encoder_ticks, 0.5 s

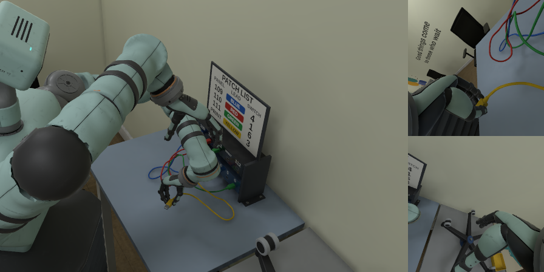R joints 139 48 -88 104 -109 98 -126, 405 -1 1309, 0 0 -100, 100 0 0, 81, tips 13 -10 103, 18 89 104, 3 90 105. L joints 67 53 -81 98 145 -119 -110, 345 214 892, -8 -17 -98, 91 -42 0, 10, tips 13 -25 104, 21 -48 106, 6 -48 105. Torso joints 306. Base. Camera 420 -664 1824, 1 80 -61, 100 4 8
3625,2597,1051,3227,806,3166,616,81,13,-10,103,18,89,104,3,90,105,2807,2652,1122,3168,3696,697,792,10,13,-25,104,21,-48,106,6,-48,105,306,0,0,2048

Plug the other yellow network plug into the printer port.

3626,2597,1051,3227,806,3166,616,81,13,-10,103,18,89,104,3,90,105,2789,2743,1177,3140,3751,850,912,0,15,-40,100,19,-42,103,5,-41,102,306,0,0,2048
